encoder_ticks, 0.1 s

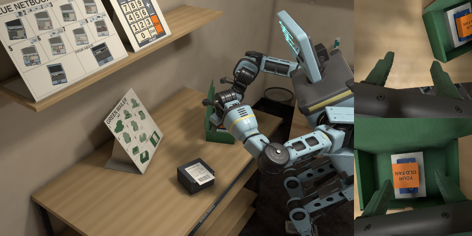R joints 127 24 -79 110 72 -97 80, 527 -55 120, 41 1 -91, 6 -100 1, 71. L joints 123 42 -68 99 97 -92 21, 552 169 153, 11 -31 -94, -61 -77 19, 62. Torso joints 298. Base. Camera 524 1472 1075, 14 -82 -55, -99 -15 -2
3488,2318,1145,3300,2870,942,2960,71,3446,2529,1272,3169,3154,998,2286,62,298,0,0,2048

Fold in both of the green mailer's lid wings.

3488,2440,1197,3318,2998,991,2698,68,3418,2532,1303,3128,3196,1058,2063,62,298,0,0,2048
